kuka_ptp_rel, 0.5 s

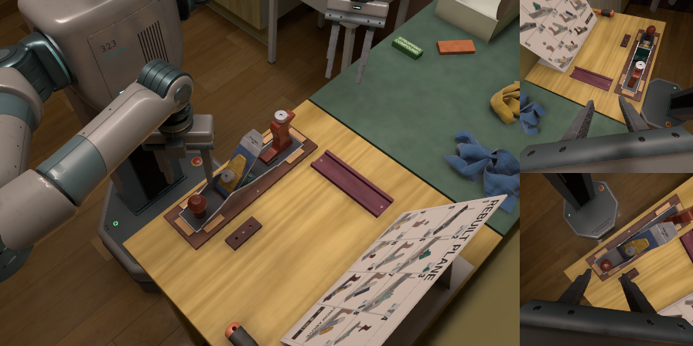R joints 104 32 -83 130 -72 93 -36, 418 -100 170, 0 0 -100, 70 72 0, 70. L joints 113 81 -95 128 -70 72 -12, 470 324 192, 25 -44 -86, -87 -50 0, 58. Torso joints 640. Base. Camera 906 -346 959, -41 37 -83, 70 71 -3

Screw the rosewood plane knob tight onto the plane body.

R: PTP_REL {A1 0.35, A2 -0.09, A3 0.24, A4 -0.25, A5 0.48, A6 0.18, A7 -0.07}
